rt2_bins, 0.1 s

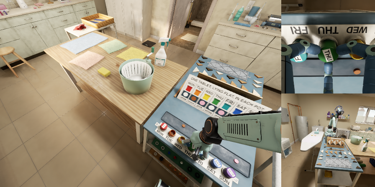R 325 118 33, -1 0 -100, 54 84 0, 33, tips 0 -24 132, 21 13 131, -21 13 131. Base. Camera 37 255 665, 51 38 -77, 60 -80 0

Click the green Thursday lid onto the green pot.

0 128 128 130 128 128 128 222 128 122 132 137 134 134 119 133 134 128 128 128
